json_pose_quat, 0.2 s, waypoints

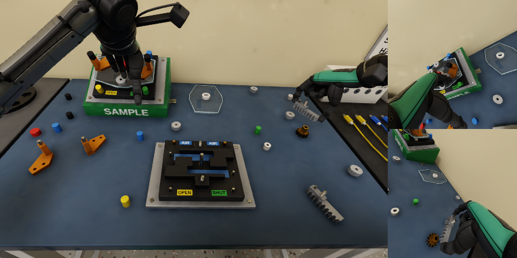R 496 -458 79, 7 4 -100, 96 27 7, 48, tips 15 3 124, 15 89 125, 6 45 64, -10 42 57, -22 41 52. L 596 -11 133, 0 0 -100, -100 0 0, 96, tips 15 12 123, 21 -106 124, 4 -106 125, -13 -107 122, -28 -104 102. Base. Head -16 32. Camera 176 -25 379, 69 -23 -69, -26 -96 6
{"right": {"position": [0.496, -0.458, 0.079], "rotation": [0.014, 0.604, 0.796, 0.035], "gripper": 0.048, "thumb": [0.015, 0.003, 0.124], "index": [0.015, 0.089, 0.125], "middle": [0.006, 0.045, 0.064], "ring": [-0.010, 0.042, 0.057], "little": [-0.022, 0.041, 0.052]}, "left": {"position": [0.596, -0.011, 0.133], "rotation": [0.000, 0.708, -0.707, -0.001], "gripper": 0.096, "thumb": [0.015, 0.012, 0.123], "index": [0.021, -0.106, 0.124], "middle": [0.004, -0.106, 0.125], "ring": [-0.013, -0.107, 0.122], "little": [-0.028, -0.104, 0.102]}, "base": [0.000, 0.000, 0.000], "head": [-0.273, 0.558]}

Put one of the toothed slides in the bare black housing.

{"right": {"position": [0.490, -0.404, 0.089], "rotation": [-0.001, 0.534, 0.845, 0.041], "gripper": 0.034, "thumb": [0.016, 0.026, 0.124], "index": [0.016, 0.066, 0.124], "middle": [0.006, 0.045, 0.065], "ring": [-0.010, 0.043, 0.057]}, "head": [-0.275, 0.556]}
